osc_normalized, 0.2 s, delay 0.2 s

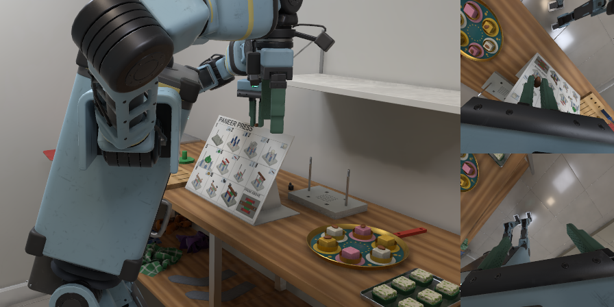R 289 -320 442, 0 0 -100, 0 -100 0, 110. L 333 252 323, 0 0 -100, -89 46 0, 14. Base. Camera 162 -1164 603, 6 96 -25, 100 -6 2

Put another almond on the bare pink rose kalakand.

[0.000, 0.000, 0.000, 0.000, 0.000, 0.000, -1.00, 0.182, -0.194, -0.163, -0.004, -0.004, -0.007, 0.78, 0.000, 0.000, 0.000]
